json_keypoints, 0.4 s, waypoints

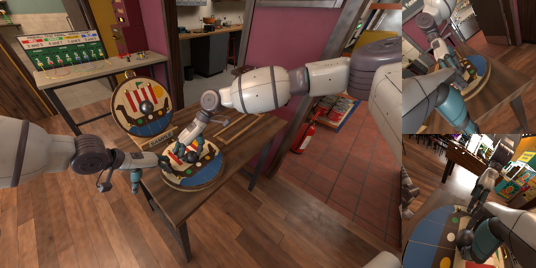R 655 -171 869, -1 -1 -100, -9 100 -1, 48, tips 22 25 153, 30 91 155, 5 95 155. L 604 9 860, 3 -4 -100, -27 96 -5, 119, tips 21 14 152, 30 -130 154, 6 -130 155. Base. Head -23 41. Camera 217 -33 1383, 70 -29 -65, -39 -92 0
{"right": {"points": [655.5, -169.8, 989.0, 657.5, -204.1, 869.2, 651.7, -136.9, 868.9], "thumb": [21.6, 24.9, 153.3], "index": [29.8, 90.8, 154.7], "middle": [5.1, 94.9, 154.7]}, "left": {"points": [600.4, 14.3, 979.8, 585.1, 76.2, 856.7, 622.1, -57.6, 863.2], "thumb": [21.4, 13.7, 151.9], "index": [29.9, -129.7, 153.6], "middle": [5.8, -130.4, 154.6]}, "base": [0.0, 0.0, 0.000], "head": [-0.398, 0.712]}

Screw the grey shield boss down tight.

{"right": {"points": [655.6, -169.0, 987.8, 646.2, -193.3, 867.8, 666.6, -145.0, 867.9], "thumb": [22.1, 32.5, 152.6], "index": [29.5, 85.7, 153.9], "middle": [5.5, 90.2, 153.5]}, "left": {"points": [602.6, 11.7, 971.8, 584.8, 78.4, 851.5, 621.9, -55.6, 852.2], "thumb": [21.4, 13.5, 151.9], "index": [29.9, -129.6, 153.6], "middle": [5.5, -128.6, 155.4]}, "base": [0.1, -0.1, 0.000]}
